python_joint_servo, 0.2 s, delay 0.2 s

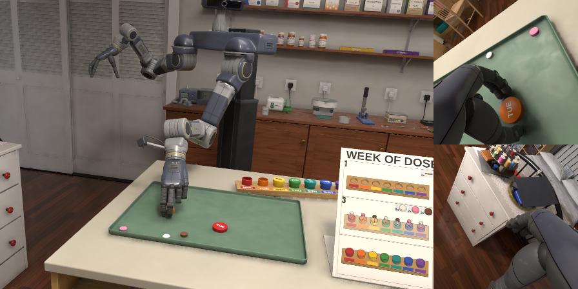R joints 80 78 -53 115 68 -100 36, 420 -370 1101, 0 0 -100, 97 -26 0, 96, tips 15 -12 123, 21 106 124, 4 106 125, -13 107 122, -28 104 102. L joints 13 37 28 68 -30 -67 21, 541 515 819, 0 0 -100, -52 -86 0, 51, tips 15 -14 124, 24 -80 126, 6 -79 125, -10 -40 66, -22 -39 60. Torso joints 576. Base. Camera 1013 1368 1290, -57 -77 -27, -81 58 7
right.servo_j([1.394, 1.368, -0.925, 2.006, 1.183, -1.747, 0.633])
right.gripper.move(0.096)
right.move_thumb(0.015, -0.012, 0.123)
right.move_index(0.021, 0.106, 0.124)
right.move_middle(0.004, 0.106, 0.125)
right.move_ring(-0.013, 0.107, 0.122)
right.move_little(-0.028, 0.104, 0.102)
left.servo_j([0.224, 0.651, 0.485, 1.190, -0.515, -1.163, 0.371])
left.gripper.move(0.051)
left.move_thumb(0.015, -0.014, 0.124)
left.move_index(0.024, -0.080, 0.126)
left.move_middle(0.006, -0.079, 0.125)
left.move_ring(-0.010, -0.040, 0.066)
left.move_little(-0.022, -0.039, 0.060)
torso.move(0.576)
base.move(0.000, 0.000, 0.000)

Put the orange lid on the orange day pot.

left.servo_j([0.224, 0.651, 0.484, 1.188, -0.515, -1.162, 0.372])
left.gripper.move(0.036)
left.move_thumb(0.015, -0.021, 0.125)
left.move_index(0.024, -0.071, 0.126)
left.move_middle(0.006, -0.071, 0.125)
left.move_little(-0.022, -0.039, 0.059)
